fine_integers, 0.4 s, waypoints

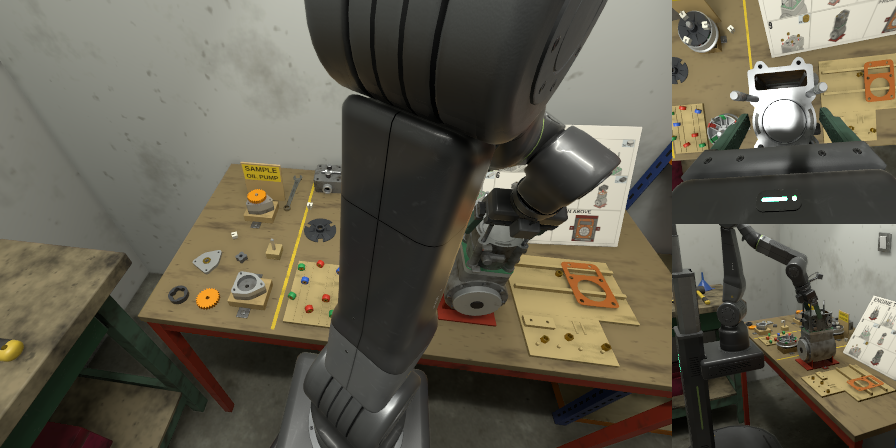R 375 -233 1065, 38 1 -92, 1 -100 0, 101. Base. Head 9 46. Camera -91 12 1517, 69 11 -72, 15 -99 0
37466,-23294,106454,-30770,-102,-6082,10076,0,0,0,1511,8000

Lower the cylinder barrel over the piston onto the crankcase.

40288,-23178,108326,-31249,-265,-3379,10076,3,5,1,1482,7982
